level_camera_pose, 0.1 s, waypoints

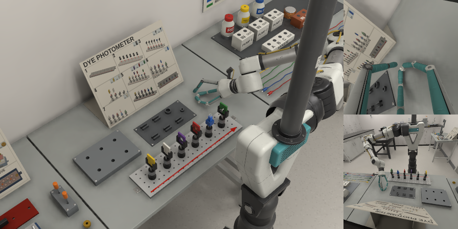R 108 1390 1358, -69 62 39, 54 79 -30, 16, tips 0 -18 199, 11 6 198, -12 6 198. Base. Camera 1406, 0 75 67, 100 0 0
R527847589431562539554579470016t500500500i500500500m500500500 B500500500

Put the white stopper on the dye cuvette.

R526847590448580529570560460014i498499499m503500499 B500501500
